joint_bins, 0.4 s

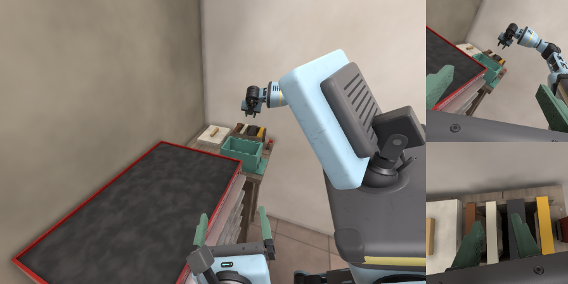R joints -10 111 34 79 -108 82 93, 501 -698 1017, 9 -58 -81, -100 -6 -7, 36. L joints 73 72 -18 131 -42 41 -19, 402 171 1183, 22 -97 -7, -93 -23 28, 110. Torso joints 378. Base. Camera 352 419 1523, 28 -80 -53, -95 -33 -2

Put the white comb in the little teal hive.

78 156 129 72 161 114 132 84 128 129 129 129 128 128 128 255 128 128 128 128
